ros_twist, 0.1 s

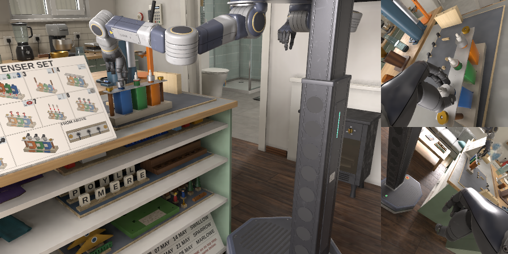R 270 -438 1094, 0 0 -100, -4 100 0, 18, tips 15 24 124, 15 70 126, 7 43 74, -10 40 66, -21 39 59. L 447 481 1036, 0 0 -100, -72 70 0, 25, tips 21 -26 125, 25 -65 125, 5 -67 125, -10 -43 56, -22 -42 51. Base. Camera -574 1143 1247, 67 -67 -32, -71 -70 -3

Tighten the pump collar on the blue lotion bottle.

right_twist: {linear: {x: 0.000, y: 0.000, z: 0.000}, angular: {x: 0.00, y: 0.00, z: 0.00}}
right_gripper: {position: 0.018}
right_thumb: {thumb_x: 0.000, thumb_y: 0.000, thumb_z: 0.000}
right_index: {index_x: 0.000, index_y: 0.000, index_z: 0.000}
right_middle: {middle_x: 0.000, middle_y: 0.000, middle_z: 0.000}
right_ring: {ring_x: 0.000, ring_y: 0.000, ring_z: 0.000}
right_little: {little_x: 0.000, little_y: 0.000, little_z: 0.000}
left_twist: {linear: {x: 0.001, y: 0.001, z: -0.004}, angular: {x: -0.02, y: 0.01, z: 0.45}}
left_gripper: {position: 0.030}
left_thumb: {thumb_x: 0.007, thumb_y: 0.010, thumb_z: 0.004}
left_index: {index_x: 0.001, index_y: -0.016, index_z: 0.002}
left_middle: {middle_x: -0.010, middle_y: -0.013, middle_z: 0.003}
left_ring: {ring_x: 0.000, ring_y: 0.000, ring_z: 0.000}
left_little: {little_x: 0.000, little_y: 0.000, little_z: 0.000}
cmd_vel: {linear: {x: 0.000, y: 0.000}, angular: {z: 0.00}}
